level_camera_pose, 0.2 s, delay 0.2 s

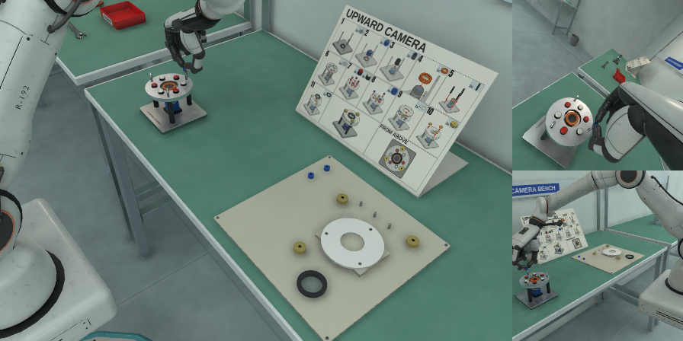R -187 603 1054, -5 100 6, -66 -8 75, 0, tips 24 51 155, 26 79 157, 9 62 98, -14 58 86, -31 57 78. Camera 720, 0 68 73, 100 0 0
R453651513495600506434492575000t500500500i500500500m500500500r500500500l500500500

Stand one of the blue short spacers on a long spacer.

Rt501503499i500498500m500500499l501500500
